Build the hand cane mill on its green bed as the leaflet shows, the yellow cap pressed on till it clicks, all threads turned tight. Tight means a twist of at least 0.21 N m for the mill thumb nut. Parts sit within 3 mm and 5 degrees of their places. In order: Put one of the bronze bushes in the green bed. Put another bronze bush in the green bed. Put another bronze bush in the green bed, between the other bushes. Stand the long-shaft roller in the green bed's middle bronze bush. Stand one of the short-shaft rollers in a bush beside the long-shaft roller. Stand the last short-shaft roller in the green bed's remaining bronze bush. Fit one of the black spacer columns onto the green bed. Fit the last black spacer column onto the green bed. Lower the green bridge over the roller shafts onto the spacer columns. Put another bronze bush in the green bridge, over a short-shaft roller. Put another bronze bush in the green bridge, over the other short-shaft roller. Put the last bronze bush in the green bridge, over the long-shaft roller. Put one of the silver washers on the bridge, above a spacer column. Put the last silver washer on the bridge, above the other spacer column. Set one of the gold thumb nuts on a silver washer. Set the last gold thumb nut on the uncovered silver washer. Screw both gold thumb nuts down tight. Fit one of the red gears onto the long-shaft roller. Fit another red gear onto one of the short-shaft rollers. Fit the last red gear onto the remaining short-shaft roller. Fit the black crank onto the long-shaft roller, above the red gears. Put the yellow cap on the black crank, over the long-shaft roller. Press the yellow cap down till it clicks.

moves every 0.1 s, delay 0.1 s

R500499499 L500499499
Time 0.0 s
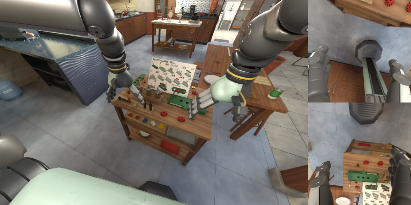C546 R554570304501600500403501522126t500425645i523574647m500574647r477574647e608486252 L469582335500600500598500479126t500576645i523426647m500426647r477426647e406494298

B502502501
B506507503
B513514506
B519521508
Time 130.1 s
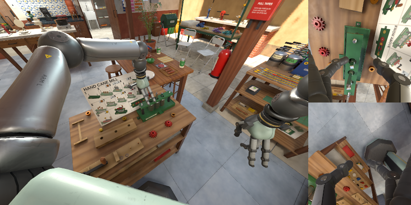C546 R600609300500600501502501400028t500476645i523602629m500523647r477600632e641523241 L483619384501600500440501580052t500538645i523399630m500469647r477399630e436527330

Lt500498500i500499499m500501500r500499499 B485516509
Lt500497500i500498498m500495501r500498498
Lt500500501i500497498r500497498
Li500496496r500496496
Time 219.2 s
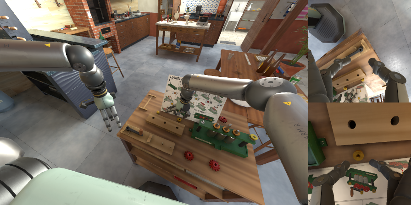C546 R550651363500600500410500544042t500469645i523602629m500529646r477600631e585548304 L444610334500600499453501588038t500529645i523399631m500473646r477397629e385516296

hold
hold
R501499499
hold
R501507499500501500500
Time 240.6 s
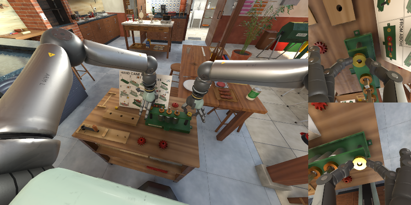C546 R559629350500600500579500439023t500479644i523586642m500520646r477589640e600529294 L495629365500600500568500573023t500521644i523412641m500480646r477413641e438523328

R500499499500553501500 L499499499501553500500e502503501
R500499499500554501500i500498501r500495502e501505501 L499499499501554500500
R500499499500554501500 L499499499501554500500e502502501
R500499499500554500500e497501502 L499499500500554500500e502505502
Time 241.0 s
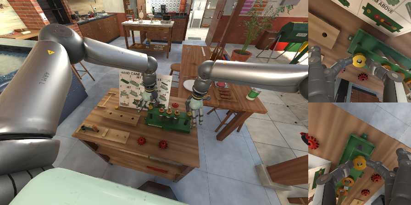C546 R559629350500600500521500402023t500479644i523583643m500520646r477583643e602532294 L495629365500600501599500512023t500521644i523413641m500480646r477416643e439522327

R500499499499554500500i500498501r500496502e497501501 L499499500500554500500e501505502
R500499499499553500500e497498501 L499499500501553500500
R500499499500553501500e499501501 L499499500501553500500
R500498499500542500500t500511496m500483494r500500499 L499499500500542500500t500489496m500517494r500497499
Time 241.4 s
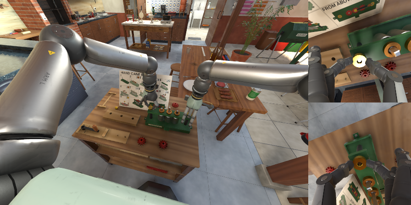C546 R559629350500600500436500423023t500479644i523580644m500520646r477578645e602532294 L495630365499600500571501429023t500521644i523413641m500480646r477416643e440521327

R500499499500521500500t500499500i500501500m500499500r500502499 L499499500500521500500t500499500m500500501r500499500
R500499499500494500500m500500499 L499499500500494499500t500501500m500499500
R500499498501467500500t500499500m500500499 L499499499500466499500r500502501
R500499499501451499500t500499500 L500500499500450500500m500499499
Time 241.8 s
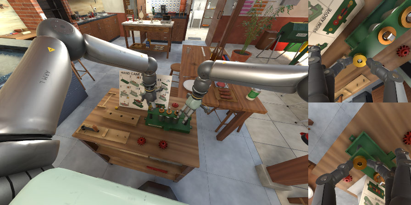C546 R559629350500600500426500433027t500477644i523582644m500522646r477580644e602532294 L494630366500600500560500420027t500524645i523413641m500479647r477415643e439522327

R499499499500447499500m500499500e491487501 L500499500500447500500t500500499i500499499m500499500r500501500
R499499499500447500500t500496500m500502500 L500499499500447500500t500504500i500496498m500495500r500495497
R499499499500446500500t500496500m500503500 L499499499499447500500t500505500i500491493m500494500r500488492
R499499498501446500500t500497500 L500499499499447500500t500505500i500490493m500496500r500487491
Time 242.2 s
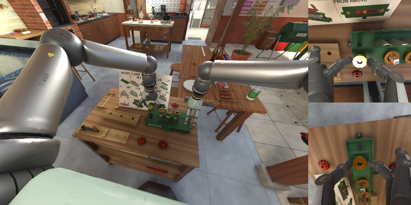C546 R559629350500600500496500400031t500475644i523581644m500524646r477580644e599527294 L495630365500600501599500487033t500526644i523411640m500475646r477414642e436528329

R500499498501447500500t500498500i500508495r500511494e491487500 L500499499500447500500t500503500i500490492r500489492
R501499499501447499500i500513491m500502500r500514492e491490501 L500499498500447500500t500501500i500493494r500491493
R500499499501447499500i500512492m500501501r500513492e494497501 L500499498500447500500i500496496r500493495e501507502
R499499498500447500500t500499501i500511492m500501501r500512491e499503502 L500499499500447500500i500497498e503502500
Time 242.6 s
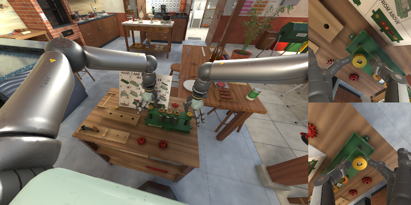C546 R559629350500600501562500422036t500472644i523587641m500526646r477589640e597523293 L495630365500600500584500554039t500529644i523402633m500473646r477402633e435532330

R500499498500446500500i500510492r500509493 L501499499499447500500i500498498r500498498e505501501
R500499499500447500500t500499500i500508494r500507494e499503502 L500499499499447500500i500496496e504500501
R500499499501446500500 L500500498500446500500r500498498
R500500499501447500500t500504500m500496500r500502498 L500499498500446500500t500497500m500503500r500498498e502504501
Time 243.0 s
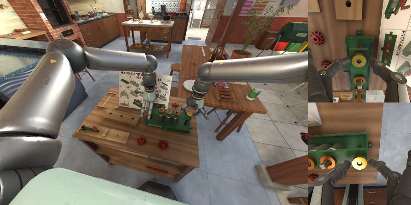C546 R559629350500600500600500501038t500471645i523601630m500527647r477601630e597522293 L495630366500600500509500600039t500529644i523400631m500473646r477400631e434533330

R499499499501448499500t500505500i500501499m500495500 L500499498499447500500t500496500m500504500e505498500
R500498498500459499500m500495500 L499498499500459500500m500504500
R500499498500479500500t500505500m500495500 L500499499500480500500t500496500m500504500
Rt500502500m500496499 L500500499t500496500m500504500
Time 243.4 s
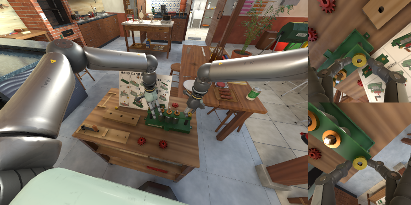C546 R560628350500600500578500562030t500475645i523603629m500523647r477602629e594518293 L495629365499600501445499584032t500526644i523398629m500476646r477400632e435533330

Rt500509497i500496503m500485495r500497503 Lm500499500
Rt500516494i500494505m500473489r500495505 Lt500501500m500501500
Rt500522490i500494505m500467483r500494505 Lt500493498i500502502m500514496r500499499
R499499498500504500500t500521491i500494505m500468484r500494505 L500499499501504500500t500485494i500505504m500527489r500502501
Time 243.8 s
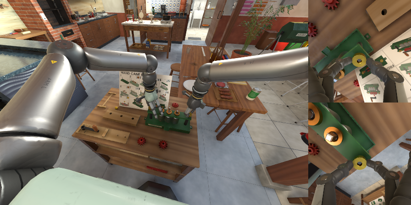C546 R559629350500600500578500563024t500478644i523599632m500520646r477601631e594518293 L495630365499600500445500583029t500524644i523398629m500476647r477400632e435533330

R499499499500523500500t500522491i500494505m500467484r500494505 L499499499501522500500t500479491i500506505m500534483r500505504e504494499
R500498499500543500500i500493505r500493505 L499499499500542500500t500480492i500506505m500532484r500506505
R500498499500551500500i500493504r500493505 L499499499500552500500t500479492i500506505m500533484r500504503
R500499499500554501500i500493504 L499498499501555500500i500507505r500503502e507487497
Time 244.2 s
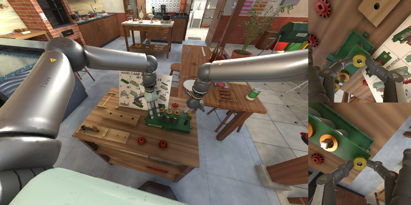C546 R559629350500600500594500535023t500479644i523593637m500520646r477593637e595520293 L495630365500600500473500596024t500521643i523403634m500480646r477407637e435530329

R500499499500553501500i500493504r500496503 L499499499501553500500t500480492i500507504r500503502
R500498499500554500500i500493504 L499499499501553500500i500507504
R500499499499553500500i500493503m500468484r500499500 L499499499500553500500i500507504r500503502
R500499499499554501500 L498499499500554500500i500507504e505495499
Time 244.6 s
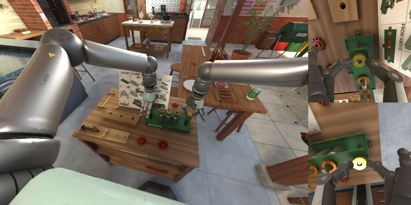C546 R559629350501600500585500448023t500479644i523583643m500520646r477588641e600528294 L495630365500600500560500580024t500521644i523413640m500480646r477411640e438524328

R500498499500554501500t500521491i500496502m500469485r500502499 L498499499501553500500i500507504e502501501
R500499499500553500500 L499499499501553500500i500507503e503502501
R500499499500554500500e499505502 L499499500501554500500e502502500
R500498499500553500500e498500501 L499499500501553500500
